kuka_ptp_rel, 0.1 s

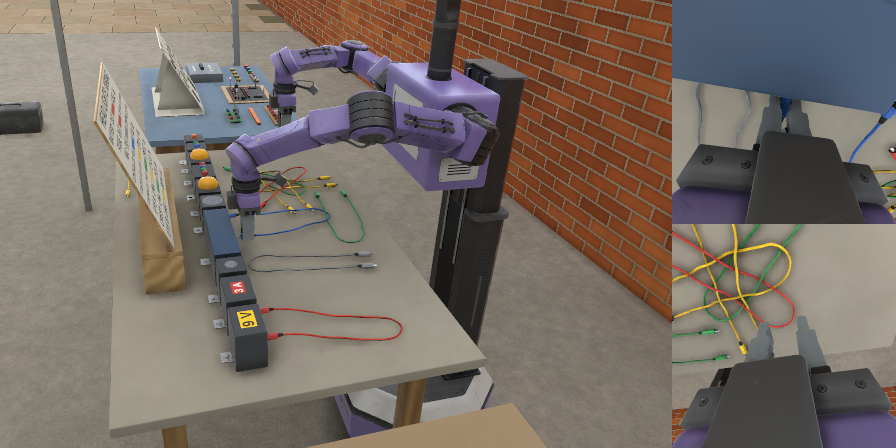R joints 136 87 51 129 -46 -115 77, 382 -340 946, 0 0 -100, 3 -100 0, 30. L joints 111 16 48 79 -40 -72 69, 565 102 844, 0 0 -100, 3 -100 0, 11. Torso joints 699. Base. Camera 744 1380 1569, -27 -84 -47, -96 28 5

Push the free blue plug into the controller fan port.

L: PTP_REL {A1 -0.39, A2 -0.25, A3 0.08, A4 -0.86, A5 0.18, A6 -0.20, A7 -0.38}
L: GRIP(0.0)
